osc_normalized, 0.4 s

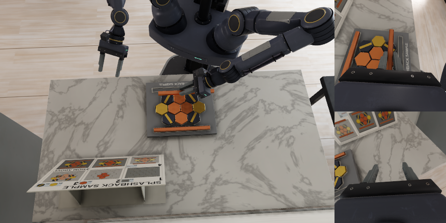R 479 -238 134, 76 7 -64, 9 -100 0, 67. L 415 72 94, 35 -68 -65, -89 -45 0, 15. Base. Camera 897 208 1091, -34 -15 -93, -41 91 1

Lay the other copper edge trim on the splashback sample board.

[0.000, -0.002, -0.001, 0.000, 0.000, 0.000, -0.21, -0.153, -0.234, -0.203, 0.000, 0.000, 0.000, 0.87, 0.000, 0.000, 0.000]
